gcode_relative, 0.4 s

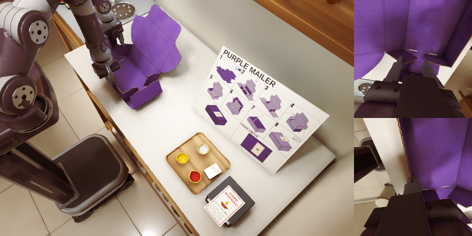R 357 -32 67, 0 0 -100, 100 -1 0, 2. L 472 110 98, 3 0 -100, -100 0 -3, 54. Base. Camera 167 -734 917, 30 39 -87, 78 -62 -1

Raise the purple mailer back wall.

T1 G91 G1 X-0.4 Y0.0 Z0.2 A0.0 B0.0 C0.0 S0.0
T2 G91 G1 X-24.0 Y0.2 Z-10.0 A-0.1 B2.0 C0.0 S44.1
